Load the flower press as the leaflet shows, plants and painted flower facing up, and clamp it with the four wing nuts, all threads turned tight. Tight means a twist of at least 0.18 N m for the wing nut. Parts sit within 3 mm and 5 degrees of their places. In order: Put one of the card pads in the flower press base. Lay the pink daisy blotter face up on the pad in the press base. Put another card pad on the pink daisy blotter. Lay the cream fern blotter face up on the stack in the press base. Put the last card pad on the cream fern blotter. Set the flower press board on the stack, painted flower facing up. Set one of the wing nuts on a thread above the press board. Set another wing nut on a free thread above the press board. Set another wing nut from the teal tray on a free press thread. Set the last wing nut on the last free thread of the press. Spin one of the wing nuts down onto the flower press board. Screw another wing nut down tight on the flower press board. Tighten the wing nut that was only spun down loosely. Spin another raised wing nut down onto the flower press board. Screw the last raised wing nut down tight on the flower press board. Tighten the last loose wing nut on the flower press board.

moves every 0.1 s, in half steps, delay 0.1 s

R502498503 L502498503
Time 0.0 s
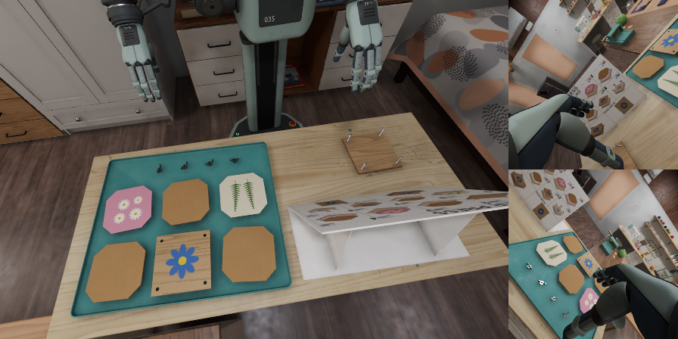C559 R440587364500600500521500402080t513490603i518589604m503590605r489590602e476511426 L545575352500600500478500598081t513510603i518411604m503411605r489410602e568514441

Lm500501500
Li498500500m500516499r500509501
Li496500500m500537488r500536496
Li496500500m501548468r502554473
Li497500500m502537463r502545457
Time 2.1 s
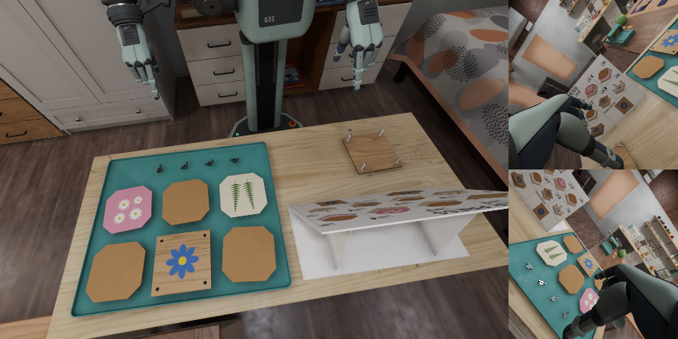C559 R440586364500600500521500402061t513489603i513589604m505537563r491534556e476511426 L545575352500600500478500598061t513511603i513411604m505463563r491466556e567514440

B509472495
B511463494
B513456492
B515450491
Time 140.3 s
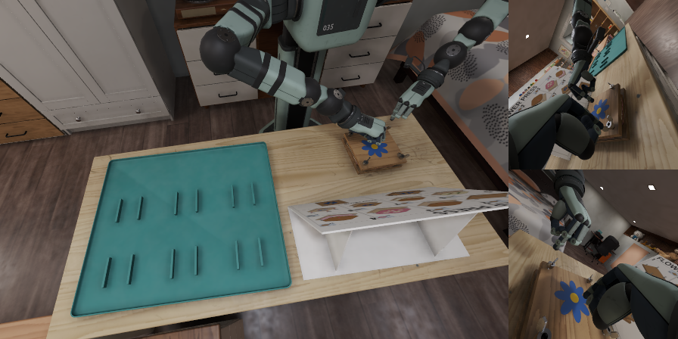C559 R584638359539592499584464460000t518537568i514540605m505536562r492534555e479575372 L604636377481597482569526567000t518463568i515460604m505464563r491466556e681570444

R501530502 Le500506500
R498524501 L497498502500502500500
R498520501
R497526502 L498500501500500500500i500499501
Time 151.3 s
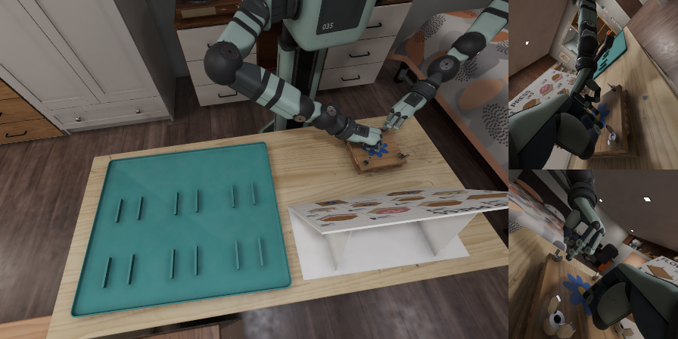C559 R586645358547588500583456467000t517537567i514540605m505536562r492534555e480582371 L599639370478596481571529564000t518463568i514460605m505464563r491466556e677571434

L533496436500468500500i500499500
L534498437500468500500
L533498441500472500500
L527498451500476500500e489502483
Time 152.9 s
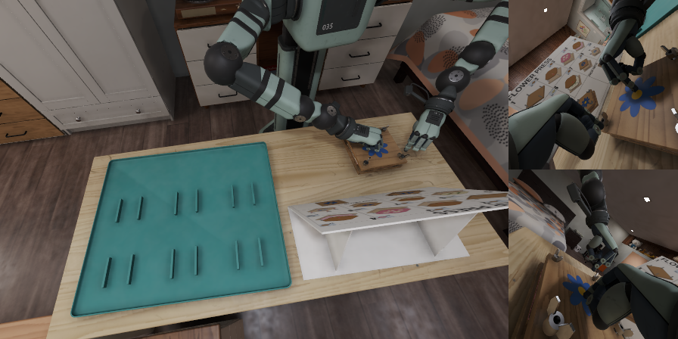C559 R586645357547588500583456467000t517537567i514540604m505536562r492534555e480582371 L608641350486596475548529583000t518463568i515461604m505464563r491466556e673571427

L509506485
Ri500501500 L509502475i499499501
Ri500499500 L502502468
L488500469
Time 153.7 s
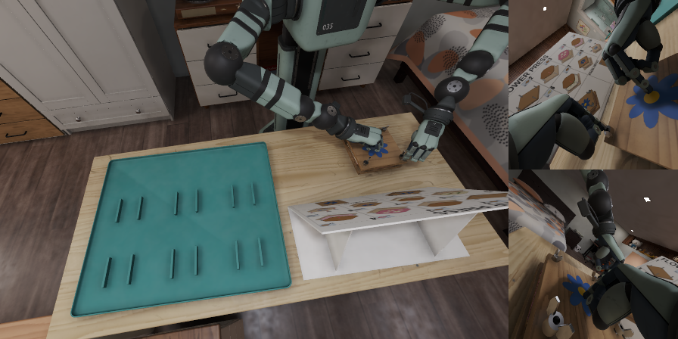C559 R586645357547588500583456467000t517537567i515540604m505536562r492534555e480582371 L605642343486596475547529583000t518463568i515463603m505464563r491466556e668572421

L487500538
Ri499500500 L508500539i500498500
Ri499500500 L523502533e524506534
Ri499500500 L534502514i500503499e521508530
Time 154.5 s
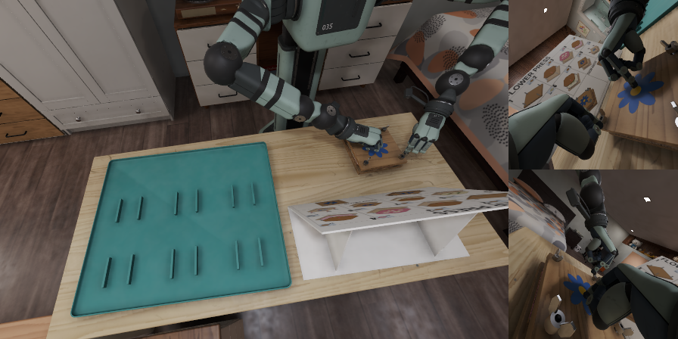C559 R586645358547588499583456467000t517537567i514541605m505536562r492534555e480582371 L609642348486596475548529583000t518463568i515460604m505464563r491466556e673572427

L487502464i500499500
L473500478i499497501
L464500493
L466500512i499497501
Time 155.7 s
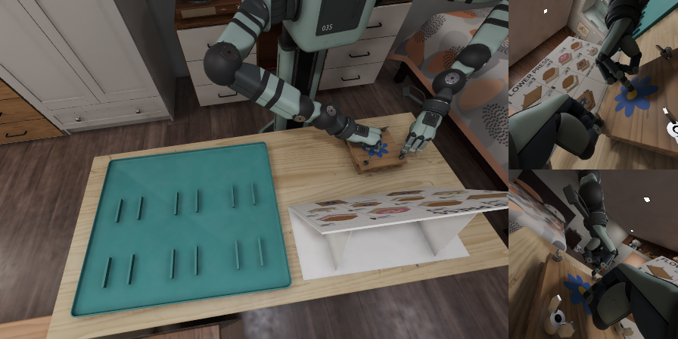C559 R586645358547588499583456467000t517537567i514541605m505536562r492534555e480582371 L608643350485596475548529583000t518463568i514456605m505464563r491466556e673572427

L505502458i500504499
L485502468i500501500
L473502478i500503499
L466500496i500502499
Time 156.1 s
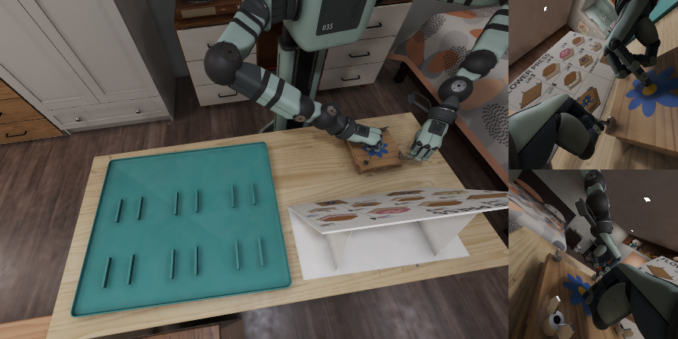C559 R586645357547588500583456467000t517537567i515540604m505536562r492534555e480582371 L608643343486596475547529583000t518463568i515465602m505464563r491466556e670572423

L466500512
L475500520
L486500521i500502499
L497500515
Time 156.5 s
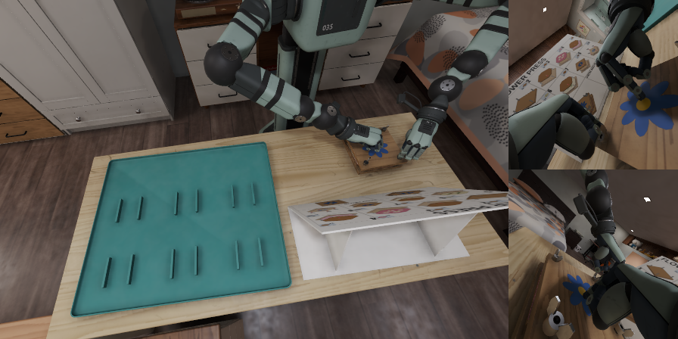C559 R586645357547588500583456467000t517537567i514540605m505536562r492534555e480582371 L602643345486596475547529583000t518463568i515463603m505464563r491466556e668572420

hold
Li501505498
hold
Li501506498
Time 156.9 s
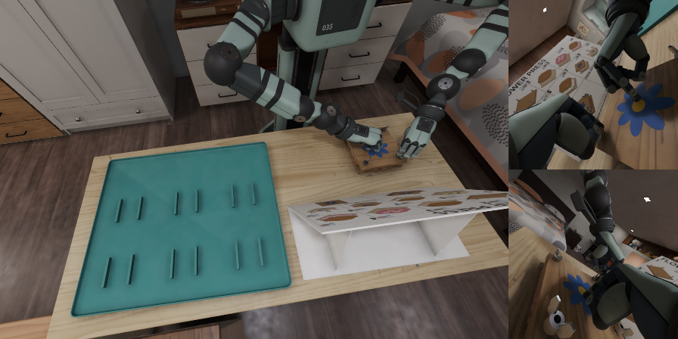C559 R586645357547588500583456467000t517537567i514540605m505536562r492534555e480582371 L602643346486596475547529583000t518463568i515463603m505464563r491466556e668572421

hold
Li501504498
L502502503
L503502510i500503498
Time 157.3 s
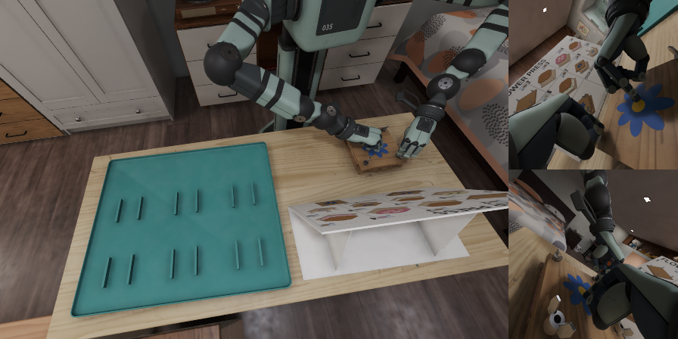C559 R586645357547588500583456467000t517537567i514540605m505536562r492534555e480582371 L602643346486596475547529583000t518463568i515464603m505464563r491466556e668572421

L503500520
L513500526i500501499
L524502524i500502499
L531502511i500499501
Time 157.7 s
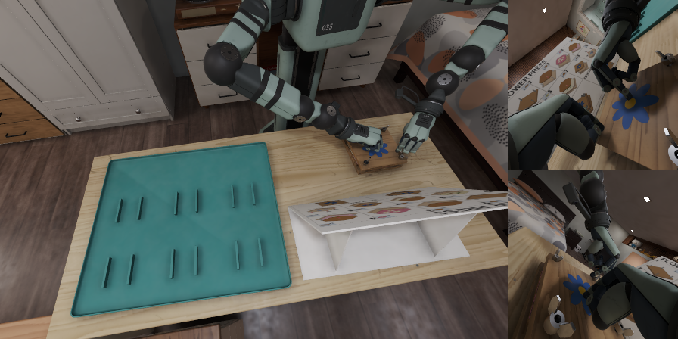C559 R586645358547588500583456467000t517537567i514541605m505536562r492534555e480582371 L603643351486596475547529583000t518463568i515464603m505464563r491466556e670572423

L535500496i499497502
L530502479i499496502
L516502469e494510489
L501502466i500498501
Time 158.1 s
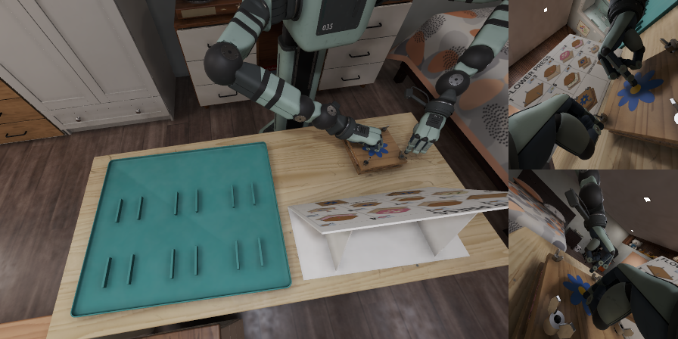C559 R586645357547588500583456467000t517537567i514540605m505536562r492534555e480582371 L610643349486596475547529583000t518463568i515461604m505464563r491466556e673572427

L490500467i500499500
L479500476
L470502488
L467502506i500498501
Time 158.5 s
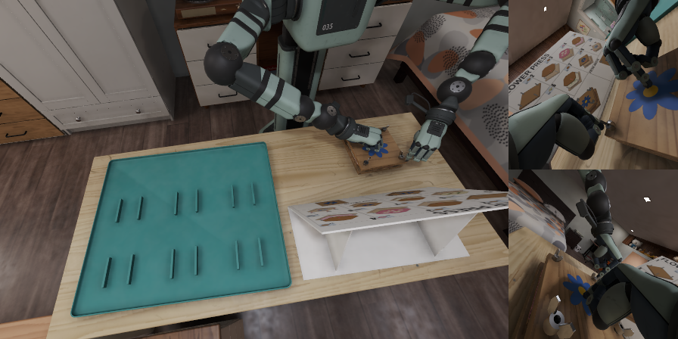C559 R586645357547588500583456467000t517537567i514540605m505536562r492534555e480582371 L607643343486596475547529583000t518463568i515463604m505464563r491466556e670573422

L469500519i500498501
L481500530i499498501
L497502538i499498500
L516502536
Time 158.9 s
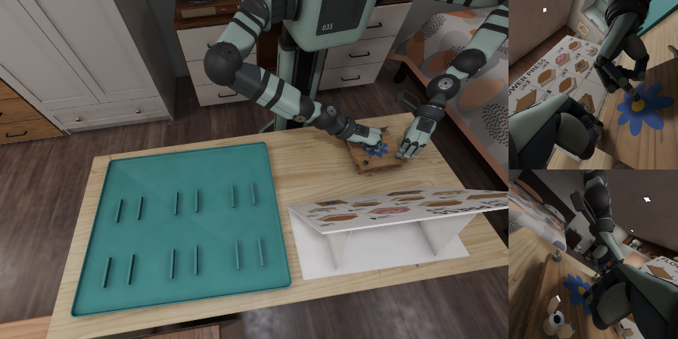C559 R586645357547588500583456467000t517537567i514540605m505536562r492534555e480582371 L602643347486596475547529583000t518463568i514459605m505464563r491466556e669572421

L528502526
L535502508i500501500
L535500490
L527500473
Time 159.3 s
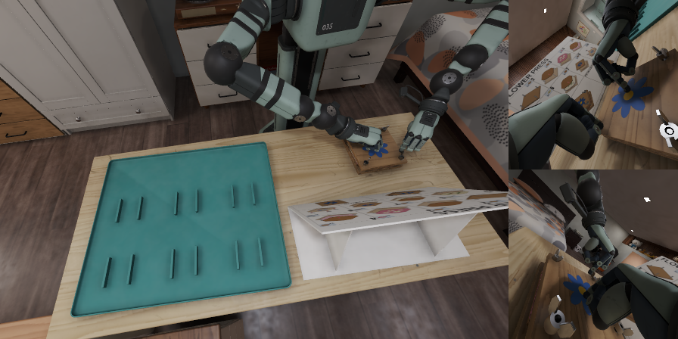C559 R586645358547588500583456467000t517537567i514541605m505536562r492534555e480582371 L607643351486596475548529583000t518463568i514460605m505464563r491466556e673572426

L517502464
L500502462
L485500468
L474500480i499496501e483510475
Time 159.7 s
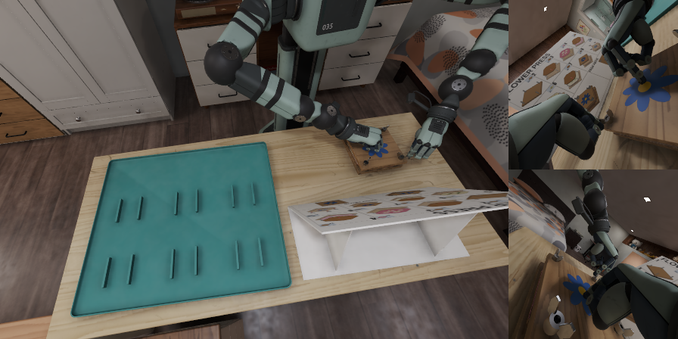C559 R586645357547588500583456467000t517537567i514540605m505536562r492534555e480582371 L609643344486596475548529583000t518463568i515463604m505464563r491466556e671572424

L468500492e486506483
L472502504i499496501
L482500509
L489500509
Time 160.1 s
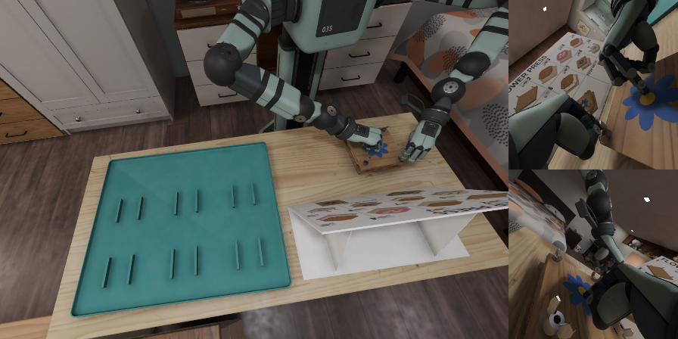C559 R586645357547588500583456467000t517537567i514540605m505536562r492534555e479583371 L604643343486596475547529583000t518463568i515461604m505464563r491466556e668573420

Li499497501
Li499496501
Li499496501
Li500498500
hold
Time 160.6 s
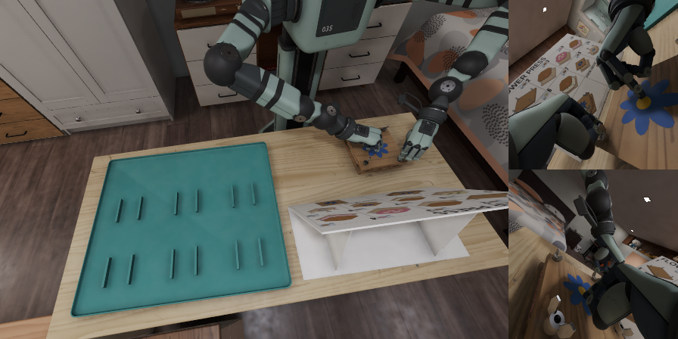C559 R586645357547588500583456467000t517537567i514540605m505536562r492534555e479583371 L603643344486596475547529583000t518463568i514458605m505464563r491466556e668573420

L503498500
L503482500i500499500
L500466500
L500474500
Li500499500
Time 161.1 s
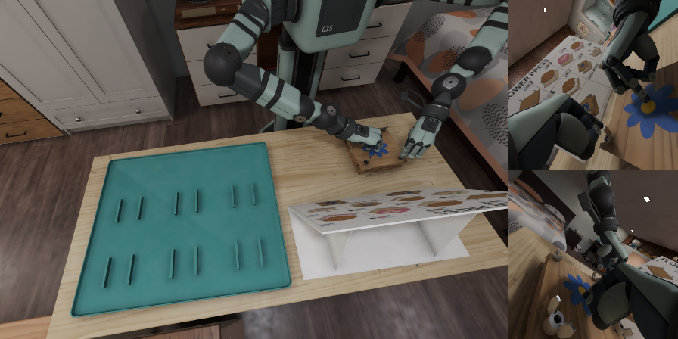C559 R586645357547588500583456467000t517537567i514540605m505536562r492534555e479583371 L603639344486596475548529583000t518463568i515460604m505464563r491466556e668570421

Li500499500
Li500499500
Li501494502m500504501
Lm500500505
Li502494502m500497508
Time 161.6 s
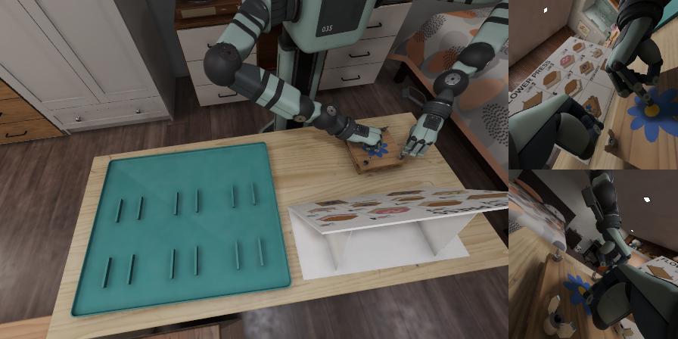C559 R586645357547588500583456467000t517537567i514540605m505536562r492534555e479583371 L603638344486596475547529583000t518463568i515461604m505464563r491466556e668570421

Li502494502m500497508
Li502494502m499496508
Li501494502m499495508
Li501494501m500494508
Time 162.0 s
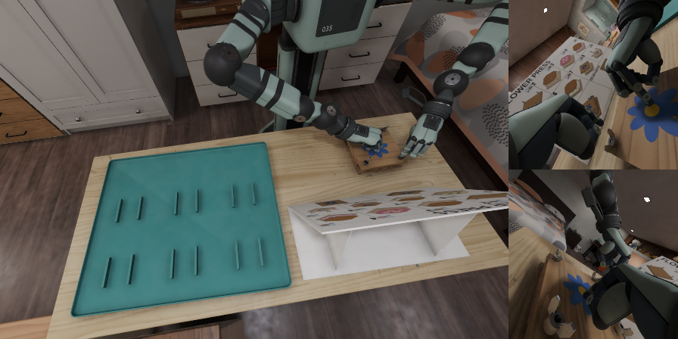C559 R586645357547588500583456467000t517537567i514540605m505536562r492534555e479583371 L603638344486596475547529583000t518463568i517454607m505462572r491466556e668570421

Lm500494508
Li500499500m501493507
Li500503499m501492507
Lm500492507
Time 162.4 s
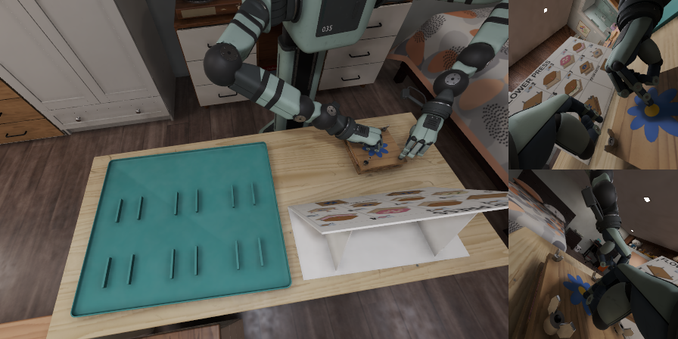C559 R586645357547588500583456467000t517537567i514540605m505536562r492534555e479583371 L603638344486596475547529583000t518463568i518449607m504456581r491466556e668570421

Li500503499m499493506
Li500503499m499495505
Ri500499500 L503500500m499496504
L507500505506506495500m500497504
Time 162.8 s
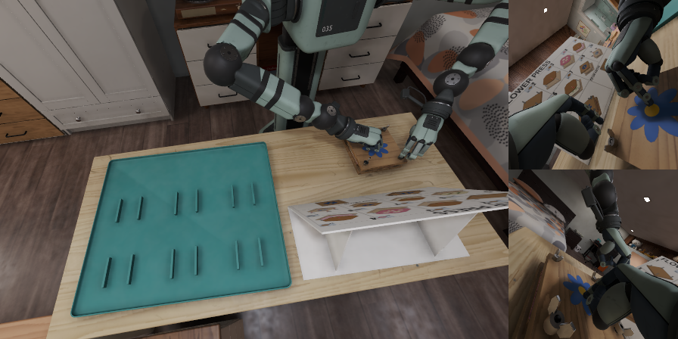C559 R586645357547588500583456467000t517537567i514540605m505536562r492534555e479583371 L603638344486596475547529583001t518463568i518453606m504446590r491466556e668570421

L510500510515514490500m500497504
L516500513523520484500m500498504
Ri500501500 L518500516526522482500m500498504
L515500516523520484500m500498503
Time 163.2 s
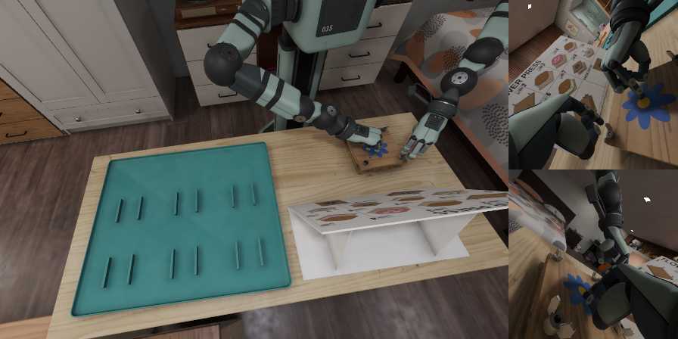C559 R586645357547588500583456467000t517537567i515540604m505536562r492534555e479583371 L605638346491599486557517581002t518463568i518455606m504442595r491466556e666565420

L513500513519516488500m500497503
L508500507511508491500m500497503
Lm500497503
Lm500497503
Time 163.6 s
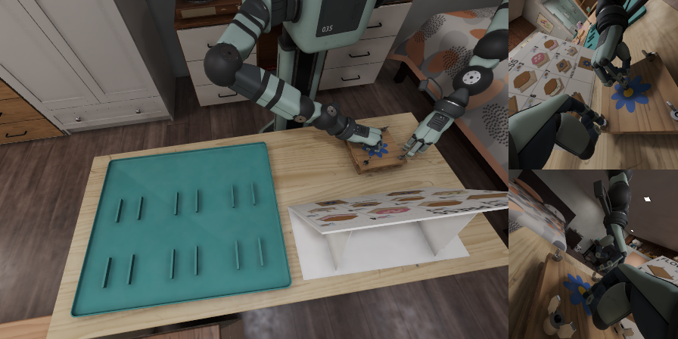C559 R586645357547588500583456467000t517537567i515539604m505536562r492534555e479583371 L608638349500600500567500575003t518463568i518455606m504439599r491466556e663560418

Lm500497503
Lm500497503
Lm500496503
hold
hold
Ri499502500
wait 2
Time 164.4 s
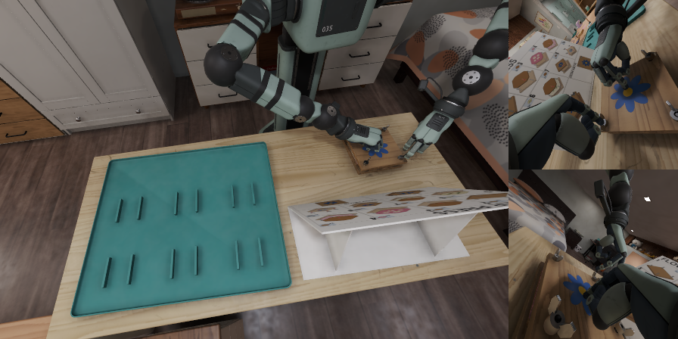C559 R586645357547588500583456467000t517537567i515540604m505536562r492534555e479583371 L608638350500600500567500575007t518463568i518455606m504433605r491466556e662560418

hold
Ri499502500
hold
Ri499503500
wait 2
Ri499503500 L500510497500508500500
Ri499504501 L500520497500512500500
Ri499504501 L502524499500508500500
Ri499505501 L502520499501508502500
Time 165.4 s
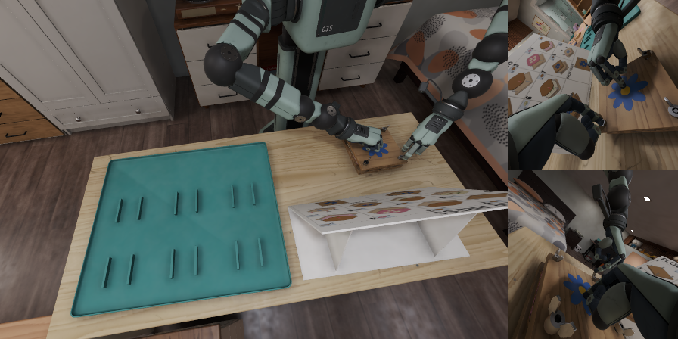C559 R586645357547588500583456467000t517537567i514540604m505536562r492534555e479583371 L608640349500600500570500571007t518463568i518455606m504433605r491466556e662561417

Ri499505501 L505514496501534502500
Ri499506501 L507506492500562500500
L508500491498576501500
Ri499506501 L507500489498578501500i499499499
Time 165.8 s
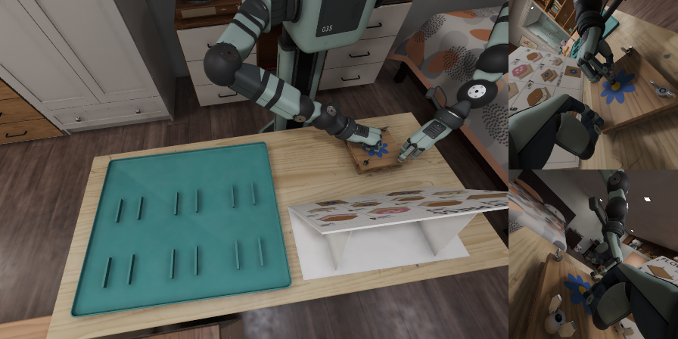C559 R586645358547588500583456467000t517537567i514541605m505536562r492534555e479583371 L608643349500600501586499551007t518463568i518455606m504433605r491466556e659563414

Ri499507501 L506502488500578500500i499498500
L503502488500578500500i499499499
L501500489494578499500
Ri499507501 L500500490490572500500m500499500
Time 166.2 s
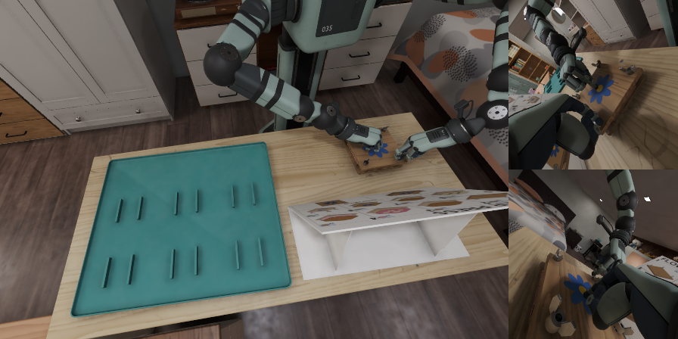C559 R586645358547588500583456467000t517537567i514541605m505536562r492534555e479583371 L609643346500600500600500493007t518463568i517454605m503433605r491466556e646563404

Ri499507501 L499500493493544501500i500500501
Ri499508501 L500500497497514500500i500504500m499499500
Li500507499
Li501505499m500501500
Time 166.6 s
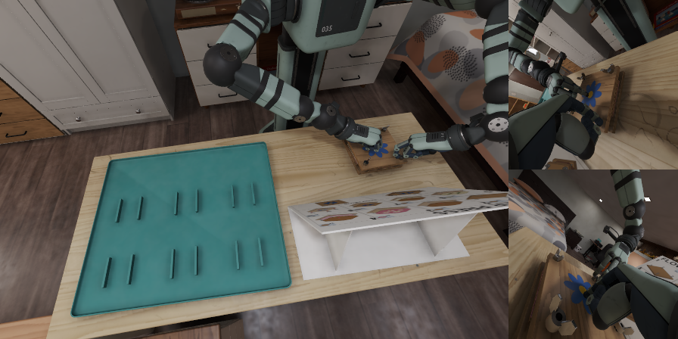C559 R585645358547588500583456467000t517537567i514542605m505536562r492534555e479583371 L609643345499600495591499459007t518463568i517454605m503432605r491466556e637564399

L502502499500504500500
Ri498508501 L502502496496524498500i501500500
L501502494492548496500i500496500
L498502494490558497500i498493501
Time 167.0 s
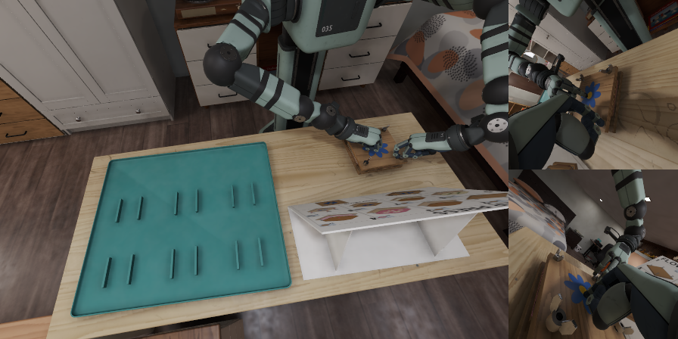C559 R585645358547588500583456467000t517537567i514542605m505536562r492534555e479583371 L609643344500600494587497452005t518463568i519458605m503432605r491466556e634565398

L497502492492560496500i498493501
L495500494495560494500i498493501
L493500495498556494500i498495501
Ri499507501 L496502498499534496500i499497501
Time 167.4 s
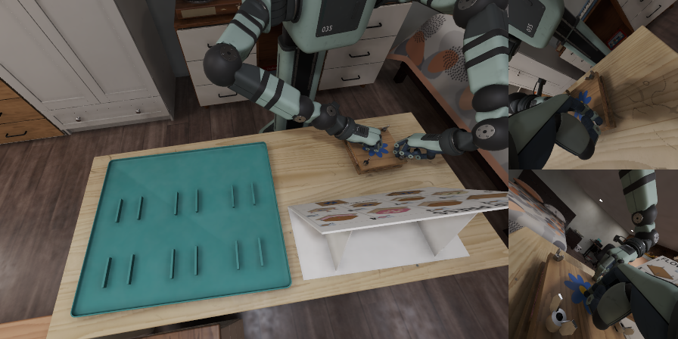C559 R586645358547588500583456467000t517537567i514543605m505536562r492534555e479583371 L608642343499599488557491418008t518463568i517452605m503433605r491466556e623568395

L497502500i500501501
Ri499506501 Li501506499
Li502507499
L500502500500504500500i501507498
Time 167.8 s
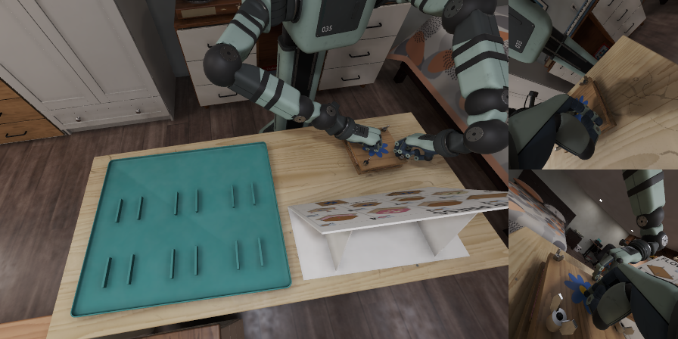C559 R585645358547588500583456467000t517537567i514544606m505536562r492534555e479583371 L607642342499599488543489411007t518463568i517453606m503433605r491466556e619570394

L499502498500524497500i501506498
Ri499505501 L498502497499546496500i500502499e471532492
L495500497499556496500i500497500
L493500498501554494500i499493501
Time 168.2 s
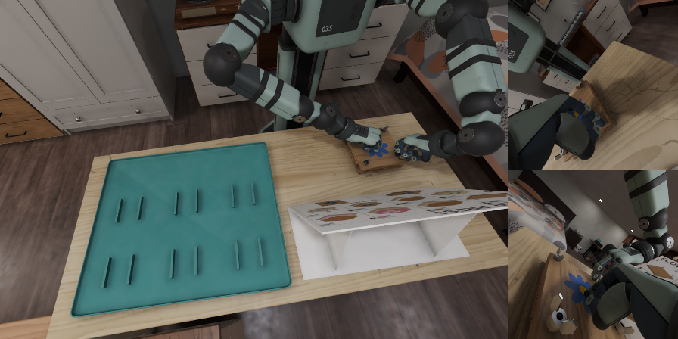C559 R585645358547588500583456467000t517537567i514544606m505536562r492534555e479583371 L606642342499599488526489404005t518463568i519459604m503433605r491466556e615573393

Ri499504501 L497502500499532496500i498493501
L501502502499510498500i498492501
Ri499504500 Li497493502
Ri499502500 L501502502i498496502
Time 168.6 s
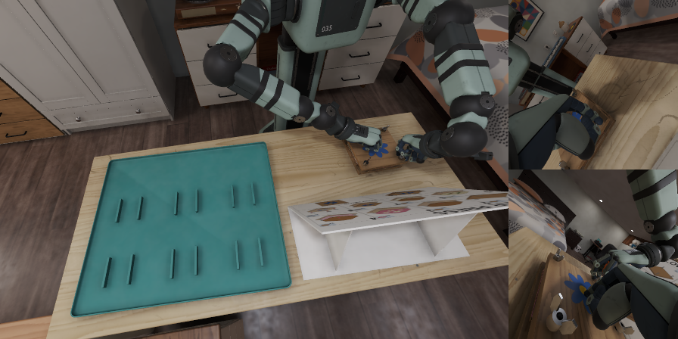C559 R585645358547588500583456467000t517537567i514544606m505536562r492534555e479583371 L606642342499599488500488401008t518463568i517452605m503433605r491466556e611575393

L501502502501494502500i500503500m500499500
Ri500502500 L505502503501466504500i501505500m501499500
Ri500502500 L509502505502434509500i502507499
Ri500502500 L512502506500420510500i501506498
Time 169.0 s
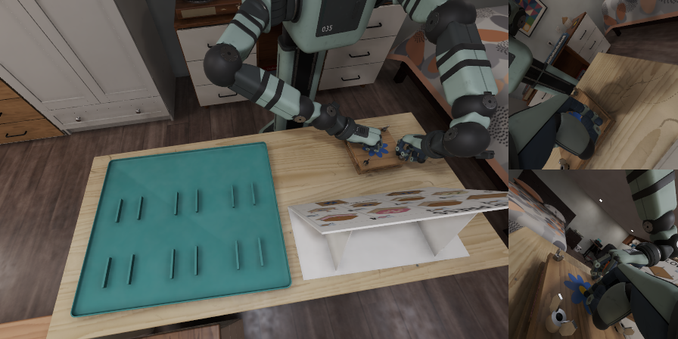C559 R586645358547588500583456467000t517537567i514543605m505536562r492534555e479583371 L606642342499599488511488401008t518463568i517453606m503432605r491466556e613574393

Ri499502500 L513502507502420509500i501502499m500501500
Ri499502500 L512500509505420509500i500497500
Ri499502500 L511498507507424509500
L507492505508440507500
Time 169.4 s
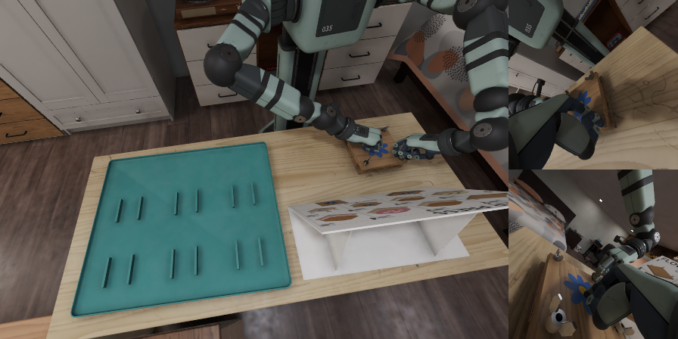C559 R586645358547588500583456467000t517537567i514543605m505536562r492534555e479583371 L608643343500599489566492426005t518463568i518458605m504432605r491466556e627567395

L504484505507460502500
L504480505506468501500i500499500
R498526504 L504480502504472502500
R498502504 L504486502502482503500
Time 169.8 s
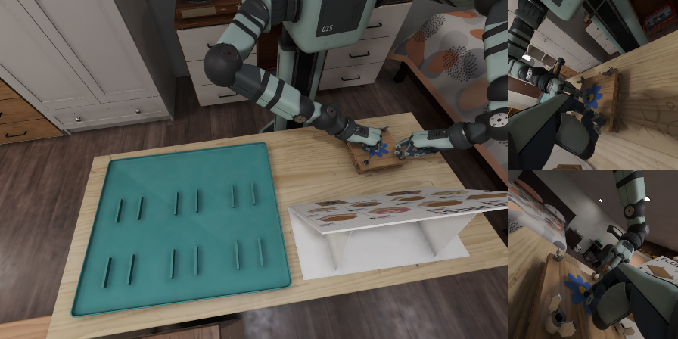C559 R586645358547588500583456467000t517537567i514543605m505536562r492534555e479583371 L609640344500600494589497455007t518463568i518455605m504433605r491466556e635562399

R498474504 L501490502501492502500
R498454501 L500492503500482500500
R495448504i500501500 L499492506500464500500
R491468505502500499500i500499500 L498494507501444502500
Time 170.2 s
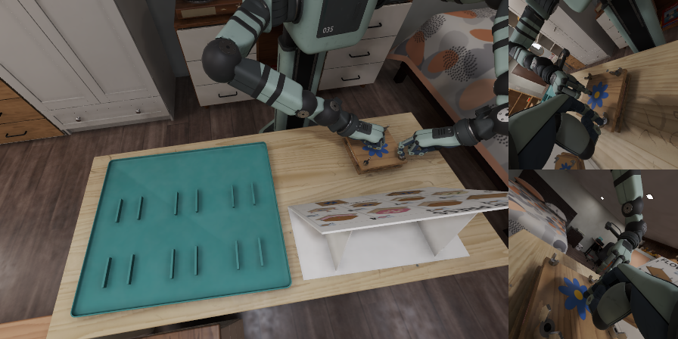C559 R585641357544590501584458466000t517537567i514541605m505536562r492534555e478578372 L609638344500600496595499467007t518463568i518454605m504433605r491466556e639559402

R488490501 L498498507501426502500
R487500500503500500500 L498500504501418502500
R488502501504500499500 L500500503500418503500
R487502503 L498500504498416501500e540494535
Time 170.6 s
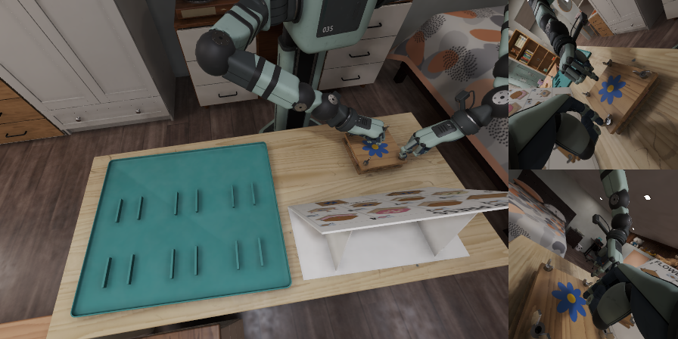C559 R583637358545589502584459466000t517537567i514540605m505536562r492534555e476576373 L609637345501600497598500519007t518463568i518454605m504433605r491466556e650554409

R486502501502500499500 L498500504500416500500
R486500501503500500500 L498500504501416502500
R487500500503500500500 L498500504500416503500
R487500500502500499500 L500500503500416500500
